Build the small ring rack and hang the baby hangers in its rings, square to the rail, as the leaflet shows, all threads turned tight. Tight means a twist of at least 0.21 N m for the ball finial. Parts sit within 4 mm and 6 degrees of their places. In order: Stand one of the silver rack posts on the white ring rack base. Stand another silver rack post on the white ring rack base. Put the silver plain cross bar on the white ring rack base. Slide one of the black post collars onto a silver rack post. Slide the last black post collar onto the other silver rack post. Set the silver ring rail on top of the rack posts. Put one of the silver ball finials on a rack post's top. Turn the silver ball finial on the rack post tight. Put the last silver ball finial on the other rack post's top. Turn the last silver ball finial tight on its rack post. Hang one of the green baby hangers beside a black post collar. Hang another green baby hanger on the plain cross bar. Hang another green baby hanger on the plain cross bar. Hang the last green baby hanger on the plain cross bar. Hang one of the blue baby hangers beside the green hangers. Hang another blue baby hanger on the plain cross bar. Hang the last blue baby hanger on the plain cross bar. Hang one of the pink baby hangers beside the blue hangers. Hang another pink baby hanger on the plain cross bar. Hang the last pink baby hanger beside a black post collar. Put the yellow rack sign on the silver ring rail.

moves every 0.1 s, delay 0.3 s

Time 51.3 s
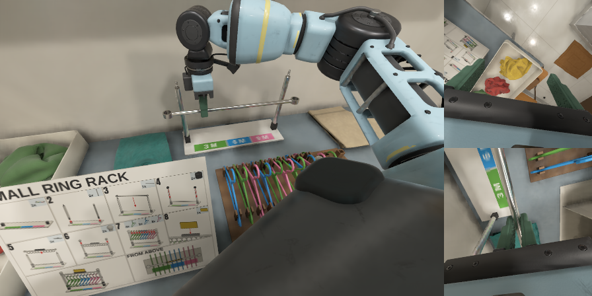C547 R488575359499600499519499402011e562525338 L384522200499600501420500440110e410495133 E463547

R504473544
R503480545501499500500
R502489541
R501496530
R501500519501500499500
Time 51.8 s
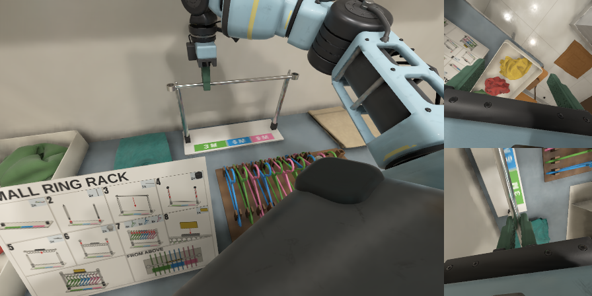C547 R489563378498600499521499402011e554522337 L384522200499600501420500440110e410495133 E463547

R501501509
hold
hold
hold
hold
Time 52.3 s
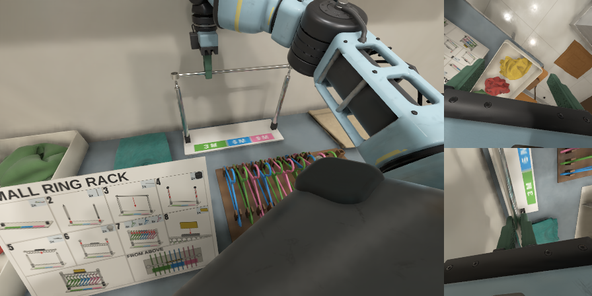C547 R490562387498600500521500402011e546522336 L384522200499600501420500440110e410495133 E463547

R499501500
R499503501
R500505500
R500506500
R500505500
R500505500e500498500
R500505500
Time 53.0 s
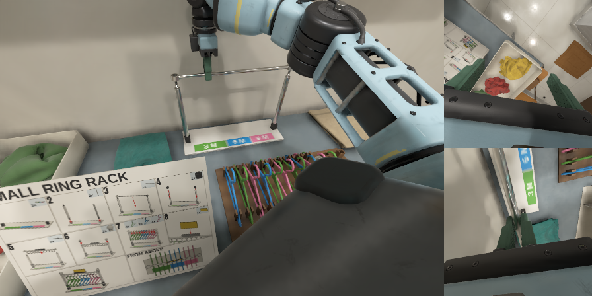C547 R489564387498600500521500402011e546523336 L384522200499600501420500440110e410495133 E463547

R500505500
R500505500
R500505500
R500505499
R500505499
